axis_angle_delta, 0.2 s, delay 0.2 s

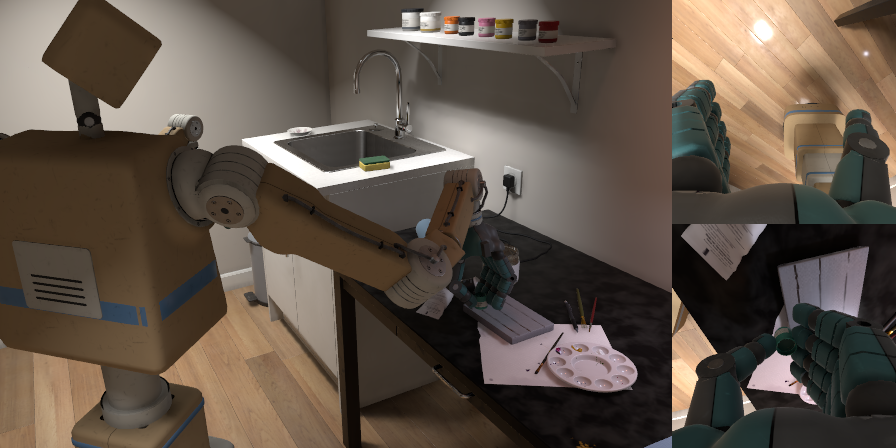R 516 -575 836, -1 -16 -99, 55 -83 13, 17, tips 0 -22 179, 43 21 183, 14 21 183, -14 21 183, -43 21 183. L 655 242 907, 0 0 -100, 0 -100 0, 156, tips 0 97 180, 43 -93 183, 14 -93 183, -14 -93 183, -43 -93 183. Camera -755 -709 1525, 87 33 -37, 33 -94 -5

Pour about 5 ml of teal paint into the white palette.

right position: -3.4 -7.8 0.3; rotation: -0.73 0.20 -0.65 5.8; gripper: 0.3; thumb: 0.0 0.9 -0.3; index: 0.0 -0.3 -0.1; middle: 0.0 -0.3 -0.1; ring: 0.0 -0.3 -0.1; little: 0.0 -0.3 -0.1
left position: 0.0 0.0 0.0; rotation: -0.43 -0.89 0.16 0.1
